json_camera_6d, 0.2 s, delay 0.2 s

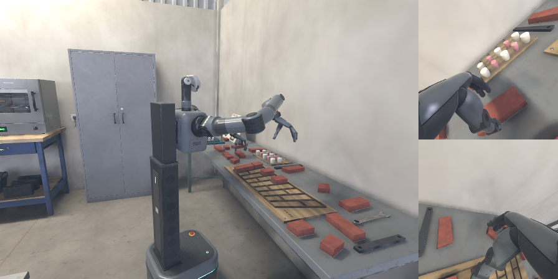R 462 -7 1322, -2 98 22, 92 10 -37, 96, tips 17 -13 122, 29 106 123, 6 107 125, -18 107 121. L 260 80 1787, -1 98 22, -98 4 -21, 64, tips 16 -6 124, 27 -87 125, 6 -87 125, -13 -40 66. Base. Camera 530, 1 -98 -22
{"right": {"position": [0.462, -0.007, 1.322], "rotation": [0.386, -0.194, 0.902, 0.922, 0.100, -0.374], "gripper": 0.096, "thumb": [0.017, -0.013, 0.122], "index": [0.029, 0.106, 0.123], "middle": [0.006, 0.107, 0.125], "ring": [-0.018, 0.107, 0.121]}, "left": {"position": [0.260, 0.080, 1.787], "rotation": [0.211, 0.212, -0.954, -0.977, 0.039, -0.208], "gripper": 0.064, "thumb": [0.016, -0.006, 0.124], "index": [0.027, -0.087, 0.125], "middle": [0.006, -0.087, 0.125], "ring": [-0.013, -0.040, 0.066]}, "base": [0.000, 0.000, 0.000]}

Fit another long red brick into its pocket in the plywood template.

{"right": {"position": [0.462, -0.007, 1.322], "rotation": [0.387, -0.194, 0.902, 0.922, 0.100, -0.374], "gripper": 0.096, "thumb": [0.017, -0.013, 0.122], "index": [0.029, 0.106, 0.124], "middle": [0.006, 0.107, 0.125], "ring": [-0.018, 0.107, 0.121]}, "left": {"position": [0.257, 0.110, 1.792], "rotation": [0.211, 0.212, -0.954, -0.978, 0.039, -0.207], "gripper": 0.055, "thumb": [0.016, -0.013, 0.124], "index": [0.026, -0.079, 0.125], "middle": [0.006, -0.080, 0.125], "ring": [-0.013, -0.040, 0.066]}, "base": [0.000, 0.000, 0.000]}
